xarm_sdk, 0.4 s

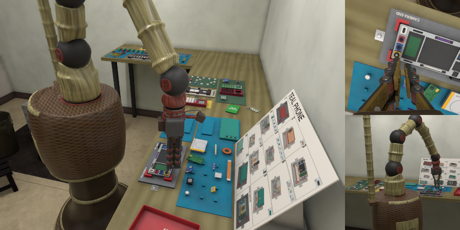R 219 -490 57, -2 -5 -100, 39 92 -6, 7. Camera -65 -991 577, 42 75 -51, 88 -48 2
arm.set_servo_cartesian([218.8, -489.9, 57.3, -176.7, 0.0, 157.1])
arm.set_gripper_position(44)

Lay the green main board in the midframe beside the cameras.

arm.set_servo_cartesian([272.6, -478.0, 57.5, -178.5, -0.1, 184.2])
arm.set_gripper_position(382)
